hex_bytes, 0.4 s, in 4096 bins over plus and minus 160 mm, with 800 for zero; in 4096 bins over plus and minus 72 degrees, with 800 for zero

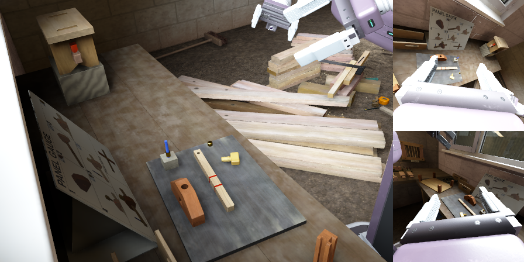R 179 356 962, -27 7 -96, -91 -35 23, 94. L 154 238 600, -84 50 21, -1 -40 92, 94. Base. Camera 676, -5 58 82, 100 9 0

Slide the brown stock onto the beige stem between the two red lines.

7FC8047FE8008008000008027FF80880080080000081B78189D
